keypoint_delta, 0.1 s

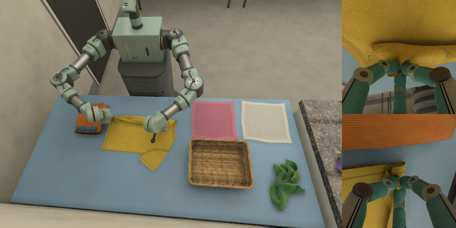R -444 994 559, 3 91 42, 56 -37 74, 1, tips 0 -8 147, 7 5 148, -9 5 147. L -129 978 484, 3 90 43, -97 12 -19, 3, tips 0 12 146, 9 -3 146, -7 -2 146. Base. Camera 1835, -6 87 49, 100 7 0

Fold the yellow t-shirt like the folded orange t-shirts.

R500513489474515476526477543t500532476i461476459m538478462 L499524485463502502539491516t500469478i463519464m538520462 B500500500
